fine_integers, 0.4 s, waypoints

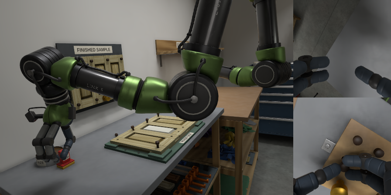R 392 -409 30, 4 -5 -100, -57 82 -6, 3, tips 0 -10 128, 12 9 130, -12 11 130. L 452 438 92, -18 33 -93, 44 -81 -38, 36, tips 0 27 129, 12 -26 130, -12 -26 131. Base. Camera 3 678 320, 56 -81 -19, -83 -55 -9
39153,-40924,3002,-9398,29759,-872,327,0,-1042,12824,1151,927,12997,-1152,1063,13004,45171,43785,9244,-26787,-6778,1326,3610,0,2712,12939,1152,-2597,13015,-1151,-2618,13097,0,0,0

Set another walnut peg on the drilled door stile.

39938,-40940,3330,-9420,29886,-393,0,0,-777,12690,1152,763,12906,-1151,813,12923,45135,43858,9244,-26790,-6766,1299,3609,0,2788,12937,1152,-2609,13010,-1152,-2583,13075,-45,-11,-1
